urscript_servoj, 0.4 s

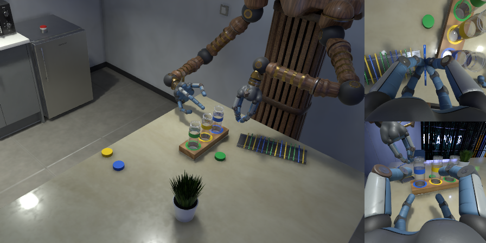R joints 84 37 -92 96 125 -62 49, 644 -175 129, 28 96 0, 68 -20 -70, 97, tips 0 -58 179, 59 0 179, 0 58 179, -59 -1 179. L joints 41 79 -96 127 55 -91 -125, 620 93 147, 38 1 -92, 80 -51 32, 7, tips 0 13 177, 14 -2 177, 1 -13 176, -13 1 176. Torso joints 517. Base. Camera 1910 758 1123, -63 -51 -58, -66 75 6
servoj([1.4671, 0.6409, -1.6040, 1.6826, 2.1817, -1.0868, 0.8497]) # right
rq_move(128) # right
set_thumb([0.000, -0.058, 0.179]) # right
set_index([0.059, 0.000, 0.179]) # right
set_middle([0.000, 0.058, 0.179]) # right
set_ring([-0.059, -0.001, 0.179]) # right
servoj([0.7196, 1.3775, -1.6727, 2.2122, 0.9589, -1.5867, -2.1885]) # left
rq_move(245) # left
set_thumb([0.000, 0.013, 0.177]) # left
set_index([0.014, -0.002, 0.177]) # left
set_middle([0.001, -0.013, 0.176]) # left
set_ring([-0.013, 0.001, 0.176]) # left
set_torso([0.517])
set_base([0.000, 0.000, 0.0000])

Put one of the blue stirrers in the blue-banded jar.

set_thumb([0.000, -0.059, 0.178]) # right
set_index([0.059, 0.000, 0.178]) # right
set_middle([0.000, 0.059, 0.179]) # right
set_ring([-0.059, 0.000, 0.179]) # right
servoj([0.5929, 1.5033, -1.6846, 2.3353, 0.6711, -1.6920, -2.0819]) # left
rq_move(255) # left
set_thumb([0.000, 0.007, 0.173]) # left
set_index([0.004, 0.004, 0.172]) # left
set_middle([-0.001, -0.006, 0.172]) # left
set_ring([-0.006, -0.004, 0.173]) # left
set_base([0.000, 0.000, -0.0002])
